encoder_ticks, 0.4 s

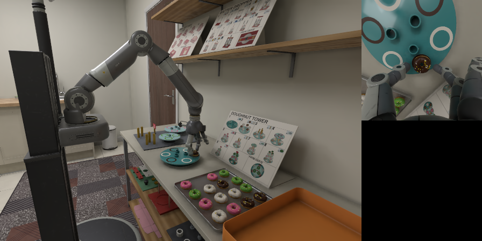R joints 6 43 -11 100 1 44 -66, 605 -136 824, 0 0 -100, 86 52 0, 57, tips 0 -41 176, 30 121 161, 0 39 178, -30 121 161. Torso joints 740. Base. Camera 52 -991 1246, 46 85 -24, 88 -48 0
2113,2537,1924,3188,2058,2547,1297,57,0,-41,176,30,121,161,0,39,178,-30,121,161,740,0,0,2048

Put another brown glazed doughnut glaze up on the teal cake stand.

2162,2513,1920,3169,2026,2601,1223,58,0,-41,176,30,124,157,0,39,178,-30,125,156,740,0,0,2048
